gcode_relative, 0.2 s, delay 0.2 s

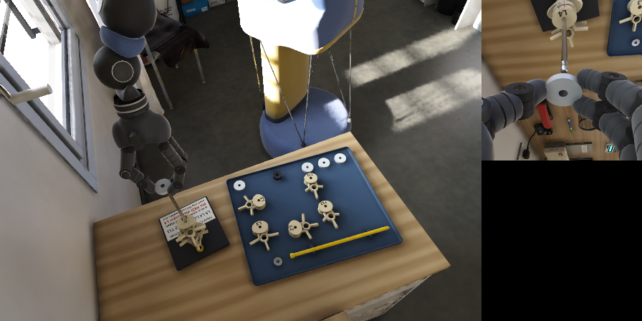R 313 -1039 349, 25 -21 -95, 67 74 0, 26, tips 0 -25 176, 15 24 178, -15 23 178. Base. Camera 742 -1154 935, -46 37 -81, 74 67 -11

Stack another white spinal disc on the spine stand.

G91 G1 X-0.4 Y0.7 Z-7.2 A0.0 B0.0 C0.0 S11.2
